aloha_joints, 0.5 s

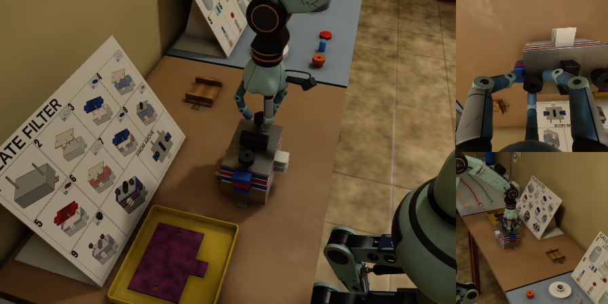R joints -2 4 116 -1 48 -61, 385 11 130, 1 -1 -100, 45 89 0, 41, tips 0 -29 146, 25 14 146, -25 14 147. Torso joints 146. Camera 176 647 707, 29 -63 -72, -91 -42 0
[-0.032, 0.071, 2.029, -0.017, 0.833, -1.062, 0.29, 0.000, -0.029, 0.146, 0.025, 0.014, 0.146, -0.025, 0.014, 0.147, 0.146]

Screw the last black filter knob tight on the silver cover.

[-0.038, 0.074, 2.024, -0.023, 0.840, -2.211, 0.25, 0.000, -0.025, 0.147, 0.021, 0.012, 0.147, -0.020, 0.012, 0.147, 0.147]
